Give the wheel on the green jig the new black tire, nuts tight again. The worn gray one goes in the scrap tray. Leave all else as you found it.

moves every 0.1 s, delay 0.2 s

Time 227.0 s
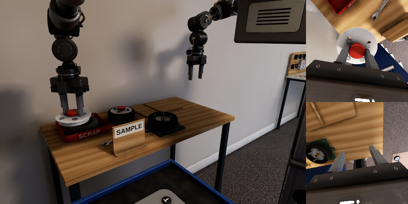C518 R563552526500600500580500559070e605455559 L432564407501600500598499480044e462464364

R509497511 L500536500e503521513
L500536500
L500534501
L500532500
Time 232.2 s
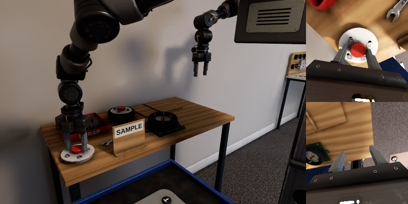C518 R570549535500600500580500559070e617453563 L431595407500600500598500480053e466485375

L489498487500536500500
L487499487500539500500
L489500488500536500500
L491500490500529500500e502502498
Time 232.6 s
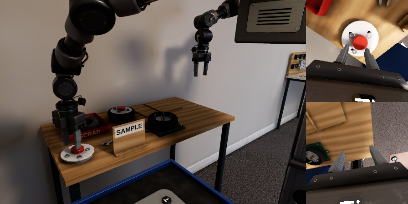C518 R570549535500600500580500559070e617453563 L429591404500600500589500455045e465481374

L494500493500521500500
L497500496500511500500
hold
hold
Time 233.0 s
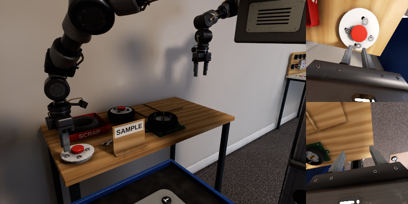C518 R570549535500600500580500559070e617453563 L425591400500600500559500419027e465481374

hold
hold
L502506499
L503513499
L504516499500501500500
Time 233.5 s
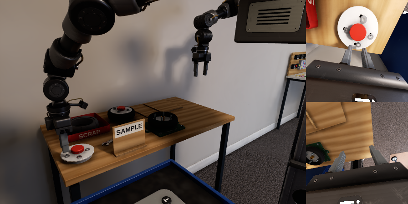C518 R570549535500600500580500559070e616453563 L425591400500600500556500417027e465481374

L502512500
L501509500
L500506500
hold
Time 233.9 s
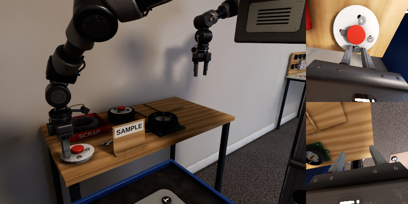C518 R570549535500600500580500559070e616453563 L426597399500600500555500416027e466485375

L501501500
hold
hold
hold
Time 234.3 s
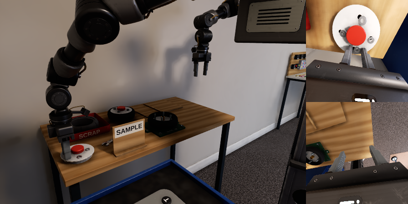C518 R570549535500600500580500559070e616453563 L426598399500600500555500417027e467487376

L500500500
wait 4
L500501500
hold
hold
L500501500500500500497
hold
hold
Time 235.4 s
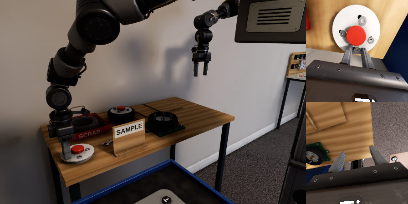C518 R570549535500600500580500559070e616453563 L426598399500600500555500417027e467487376

L500501500500500500497
hold
L500501500500500500497
hold
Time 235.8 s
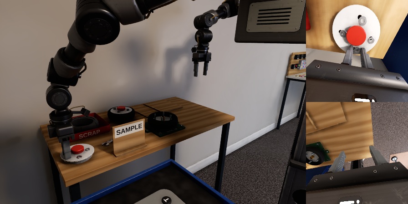C518 R570549535500600500580500559070e616453563 L426598399500600500555500417022e467487376

L500501500500500500497
hold
L500501500500500500497
hold
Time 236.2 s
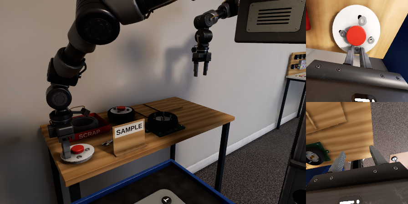C518 R570549535500600500580500559070e616453563 L426598399500600500555500417017e467487376

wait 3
L500499500
L500497500
hold
hold
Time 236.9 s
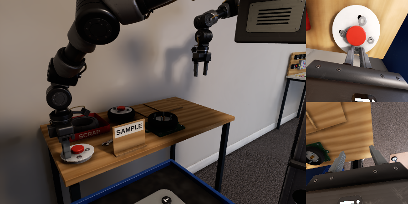C518 R570549535500600500580500559070e616453563 L426598399500600500555500417016e467487376

hold
L499499502
L498499505
L497501506
L498502505
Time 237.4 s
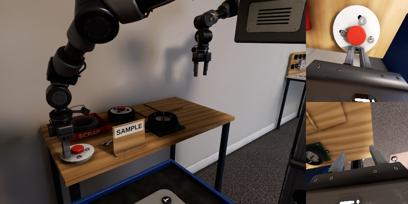C518 R570549535500600500580500559070e616453563 L426597400500600500555500417016e467486376

hold
hold
hold
L499500500
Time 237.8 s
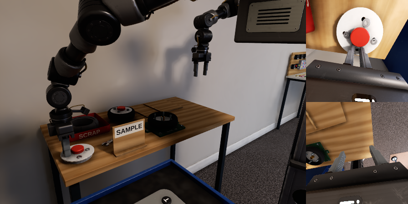C518 R570549535500600500580500559070e616453563 L425598402500600500555500417016e468487379

L498500500
hold
hold
hold
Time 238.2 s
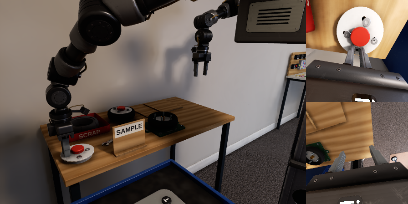C518 R570549535500600500580500559070e616453563 L424598401500600500555500417016e468488379

hold
L501499500
hold
hold
hold
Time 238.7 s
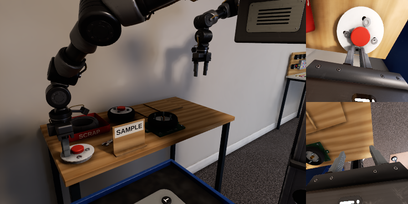C518 R570549535500600500580500559070e616453563 L424598401500600500555500417016e468488379

L500501500
L500502500
hold
hold
hold
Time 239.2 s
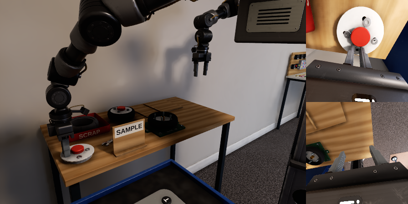C518 R570549535500600500580500559070e616453563 L424598402500600500555500417016e468488379

hold
hold
hold
hold
L500500500500500500507
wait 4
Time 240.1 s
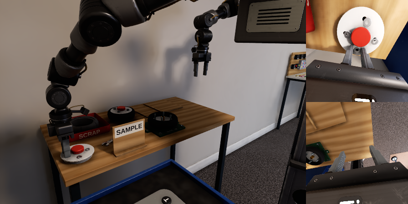C518 R570549535500600500580500559070e616453563 L424598402500600500555500417023e468488380

hold
L500490500
L502482501500500500504
L510480506
L522488511
L529495516
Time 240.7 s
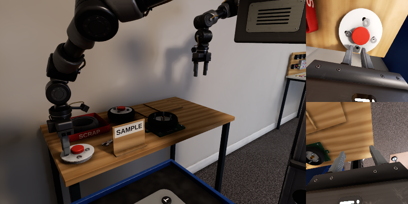C518 R570549535500600500580500559070e616453563 L424595402500600500555500417023e467485378

L531498518
L528500516
L524500514
L515500508
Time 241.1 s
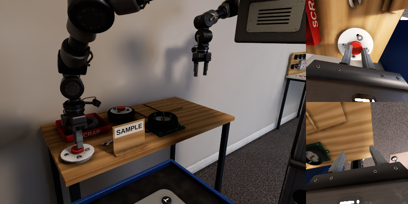C518 R570549535500600500580500559070e616453563 L435592408500600500555500417027e465480373

hold
hold
hold
L501507501
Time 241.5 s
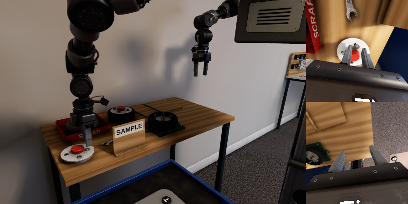C518 R570549535500600500580500559070e616453563 L440592411500600500555500417027e465480372

L502513502
L502515502
L500511501
L500509500
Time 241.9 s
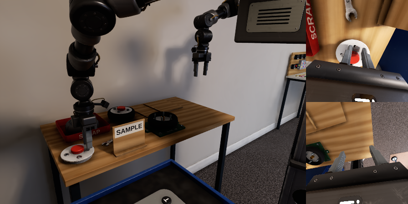C518 R570549535500600500580500559070e616453563 L441594411500600500555500417027e465482374

L500507499
hold
L500501500
hold
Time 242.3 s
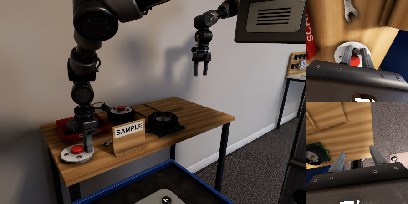C518 R570549535500600500580500559070e616453563 L441598411500600500555500417027e466485375

hold
L500501500500500500497
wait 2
L500501500500500500497
hold
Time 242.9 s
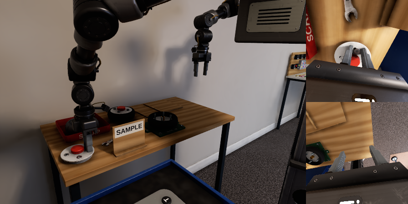C518 R570549535500600500580500559070e616453563 L441598411500600500555500417024e466485375

L500501500500500500497
hold
L500501500500500500497
hold
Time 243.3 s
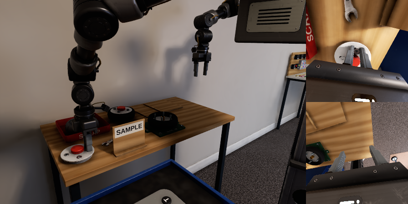C518 R570549535500600500580500559070e616453563 L441598411500600500555500417018e466485375

L500501499500500500497
hold
hold
hold
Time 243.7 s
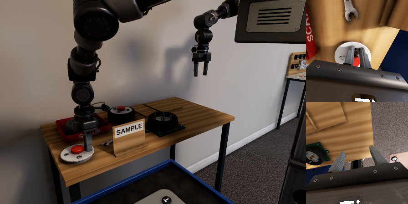C518 R570549535500600500580500559070e616453563 L441598411500600500555500417016e466485375

hold
L500499501
L500498503
L500498505
L500500506e501498505
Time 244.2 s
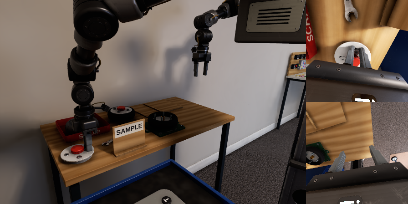C518 R570549535500600500580500559070e616453563 L441598411500600500555500417016e466485375

Le500498505
L500500502
hold
hold
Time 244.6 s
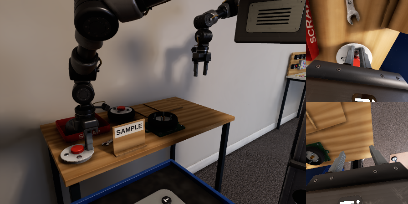C518 R570549535500600500580500559070e616453563 L441598413500600500555500417016e466484377

hold
L502500501
L504500502
hold
L502500500
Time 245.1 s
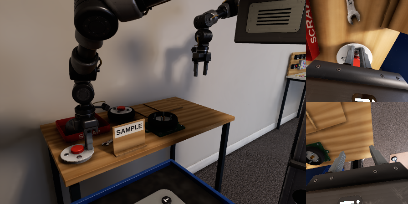C518 R570549535500600500580500559070e617453563 L441598413500600500555500417016e466484377

hold
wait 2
L500500500500500500507
hold
hold
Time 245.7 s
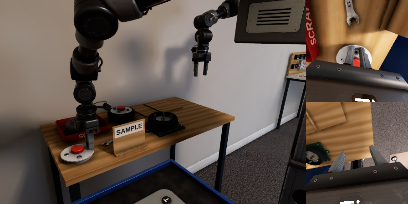C518 R570549535500600500580500559070e617453563 L442598413500600500555500417016e466484377

hold
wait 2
L500490500
L500482499500498500504
L498481497500490500500
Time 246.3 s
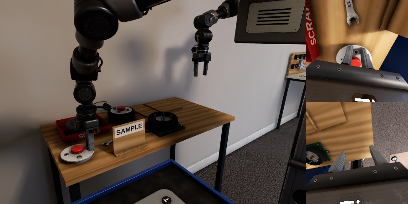C518 R570549535500600500580500559070e617453563 L442598413500600500555500417023e466484377

L498489492500480500500
L497495489500470500500
L496499487500464500500
L496500487500461500500
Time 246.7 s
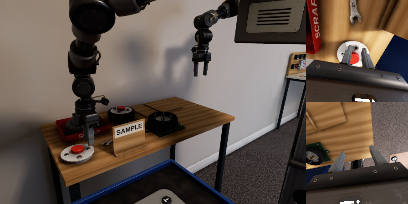C518 R570549535500600500580500559070e617453563 L441592413500600500565500424027e465481373

L496500486500460500500e501504487
L496500486500460500500
L495500487501461500500
L496500487501461500500
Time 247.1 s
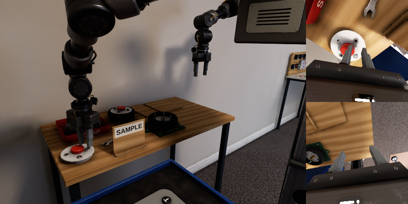C518 R570549535500600500580500559070e617453563 L440592407500600500594500465027e465483368

L496500486500461500500
L496500487500462499500
L496500488500465500500
L497500491500473500500
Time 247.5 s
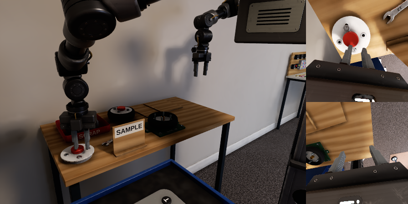C518 R570549535500600500580500559070e617453563 L438592402500600500599500517027e466485362

L498500494500481500500
L499500497500490500500
hold
hold
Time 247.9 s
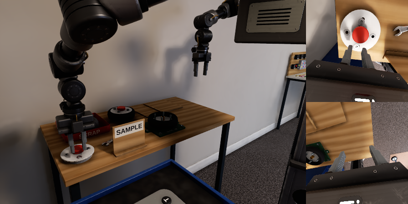C518 R570549535500600500580500559070e617453563 L437592399500600500585500553027e467487359

hold
L500507500
L500513499
L500515499
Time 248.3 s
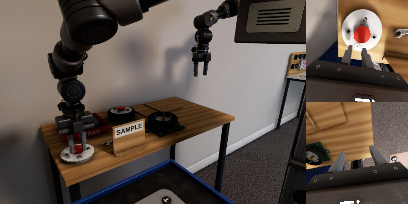C518 R570549535500600500580500559070e617453563 L437592398500600500583500556027e467487358

L500511500
L500508501
L500506500
L500504500
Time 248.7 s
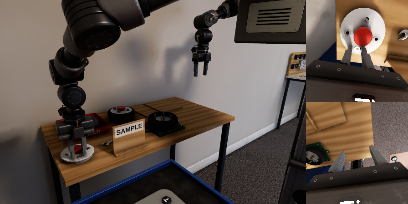C518 R570549535500600500580500559070e617453563 L437597398500600500583500556027e468490361

hold
hold
hold
L500501500500500500497
hold
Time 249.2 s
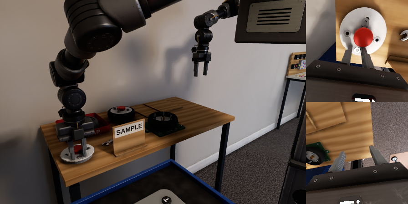C518 R570549535500600500580500559070e617453563 L436598398500600500583500556027e469491361

hold
L500501500500500500497
hold
L500501500500500500497
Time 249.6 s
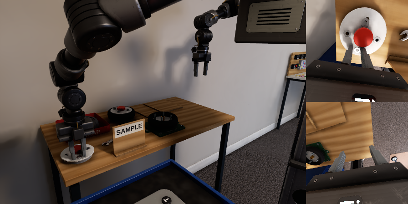C518 R570549535500600500580500559070e617453563 L436598398500600500583500556024e469491361

hold
L500501500500500500497
hold
L500501500500500500497
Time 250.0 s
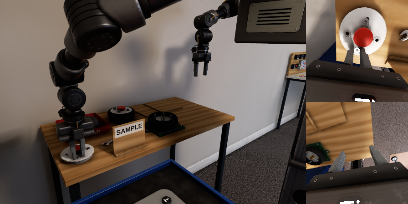C518 R570549535500600500580500559070e617453563 L436598398500600500583500556018e469491362

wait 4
L501499500
L502498501e498495501
L503498502e498497501
L503499504e499498502
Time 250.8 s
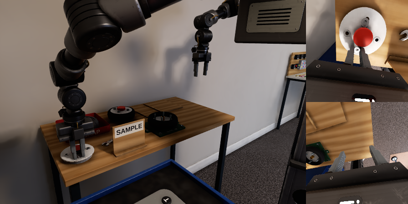C518 R570549535500600500580500559070e617453563 L437598398500600500583500556016e469491361

hold
L501500502
hold
hold
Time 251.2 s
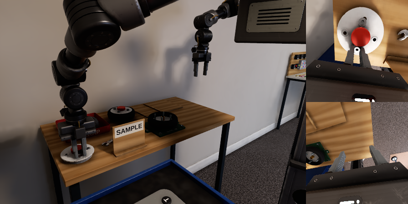C518 R570549535500600500580500559070e616453563 L438598399500600500583500556016e468490362

hold
L500500499
L501500499
hold
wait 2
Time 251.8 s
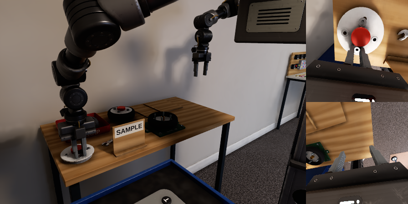C518 R570549535500600500580500559070e616453563 L438598399500600500583500556016e468490362

L500500500500500500507
hold
hold
hold
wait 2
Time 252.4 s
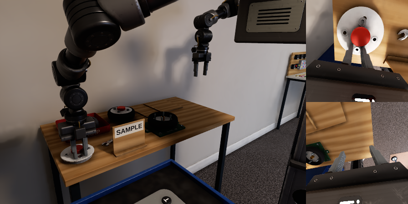C518 R570549535500600500580500559070e616453563 L438598399500600500583500556023e468490362

L500490500
L499481502500500500504
L492481510500498500500
L485490518500496500500
L479496527500495500500
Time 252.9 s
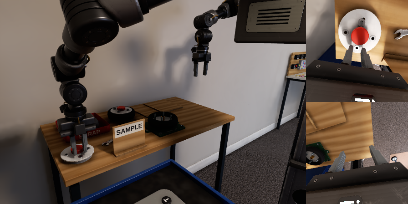C518 R570549535500600500580500559070e616453563 L437593400500600500583500556024e468488360

L479499529500494500500
L481500526500495500500
L485500520499496500500
L491499511
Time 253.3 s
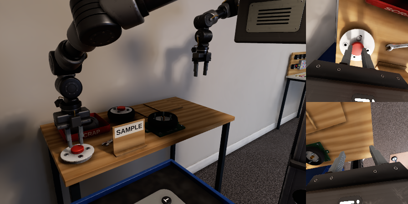C518 R570549535500600500580500559070e616453563 L430592409500600501579500561027e467488372

L496499505500499500500
L499500500
hold
hold
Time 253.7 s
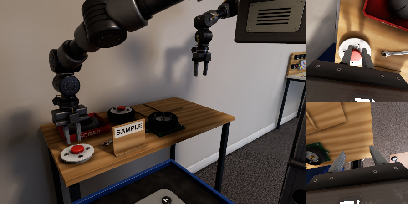C518 R570549535500600500580500559070e616453563 L427592414500600500577500564027e469490384

hold
L500507500
L500513500
L501515500
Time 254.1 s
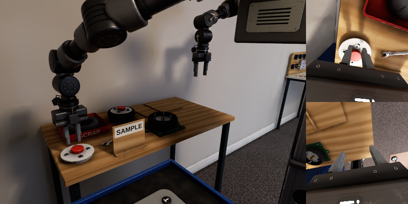C518 R570549535500600500580500559070e616453563 L427592413500600500577500564027e469490384

L500510500
L500508499
L500506500
L500504500
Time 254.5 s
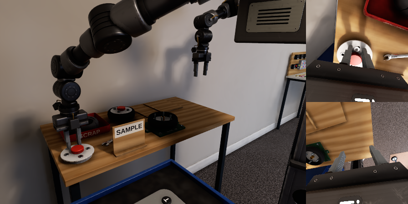C518 R570549535500600500580500559070e616453563 L427596414500600500577500564027e472494388

hold
hold
hold
L500501500500500500497
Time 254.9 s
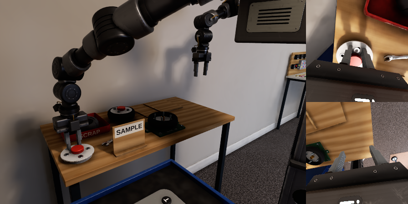C518 R570549535500600500580500559070e616453563 L427598413500600500577500564027e473495391

hold
hold
L500501500500500500497
hold
L500501500500500500497
